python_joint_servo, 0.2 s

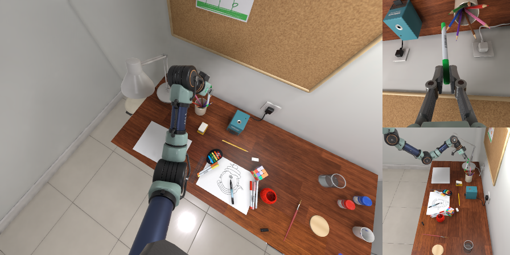R joints -22 39 84 -22 -92 24, 620 155 1058, 57 -18 -80, 18 98 -8, 12. Torso joints 323. Base. Camera 248 28 1580, 31 18 -93, 50 -86 0
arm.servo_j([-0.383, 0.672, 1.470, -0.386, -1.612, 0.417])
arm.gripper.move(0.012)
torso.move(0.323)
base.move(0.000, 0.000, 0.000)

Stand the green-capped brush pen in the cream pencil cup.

arm.servo_j([-0.439, 0.690, 1.371, -0.468, -1.463, 0.699])
arm.gripper.move(0.007)
